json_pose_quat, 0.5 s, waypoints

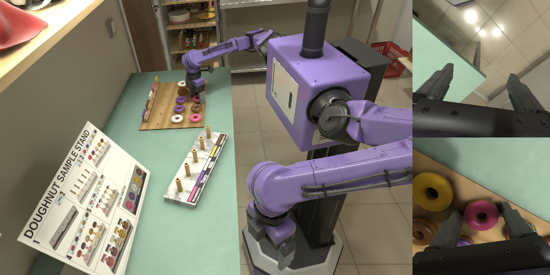R 375 -449 22, 0 0 -100, -45 90 0, 70. L 334 440 171, 0 0 -100, -34 94 0, 94. Base. Camera 472 741 780, -7 -76 -65, -98 18 -10
{"right": {"position": [0.375, -0.449, 0.022], "rotation": [0.002, 0.229, -0.973, 0.001], "gripper": 0.070}, "left": {"position": [0.334, 0.440, 0.171], "rotation": [0.000, 0.175, -0.985, -0.001], "gripper": 0.094}, "base": [0.000, 0.000, 0.000]}

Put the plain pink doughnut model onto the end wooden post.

{"right": {"position": [0.375, -0.449, 0.028], "rotation": [-0.001, 0.224, -0.975, -0.001], "gripper": 0.048}, "left": {"position": [0.335, 0.439, 0.170], "rotation": [0.001, 0.171, -0.985, 0.001]}, "base": [0.000, 0.000, 0.001]}
